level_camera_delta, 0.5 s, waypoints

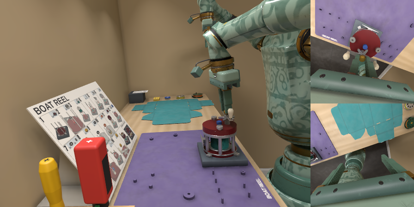R 276 -12 1112, 0 100 0, 19 0 98, 110. L 203 187 613, 10 99 3, -9 -2 100, 18. Base. Camera 358, -2 24 97, 100 10 0

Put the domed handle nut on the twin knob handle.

R500500500 L501502500500500500512 B500500500
